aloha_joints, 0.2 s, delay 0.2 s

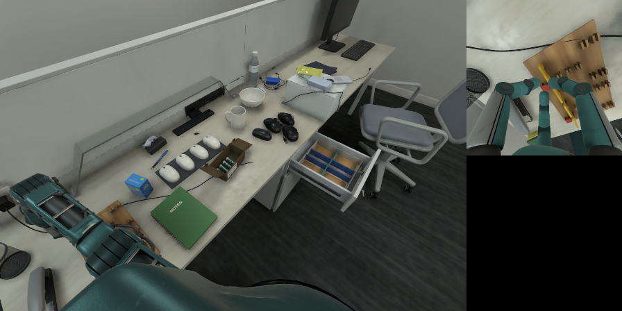R joints -101 54 51 12 -67 161, -65 608 842, 0 0 -100, 49 -87 0, 19, tips 0 -18 152, 15 9 152, -15 9 153. Torso joints 579. Base. Head 41 49. Camera 89 51 1471, 49 43 -76, 66 -75 0
[-1.770, 0.936, 0.894, 0.215, -1.165, 2.816, 0.13, 0.000, -0.018, 0.152, 0.015, 0.009, 0.152, -0.015, 0.009, 0.153, 0.579, 0.000, 0.000, 0.000, 0.718, 0.858]

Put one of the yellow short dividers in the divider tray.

[-1.769, 0.927, 0.771, 0.236, -1.039, 2.774, 0.13, 0.000, -0.018, 0.153, 0.015, 0.009, 0.153, -0.016, 0.009, 0.153, 0.579, 0.000, 0.000, 0.000, 0.717, 0.858]
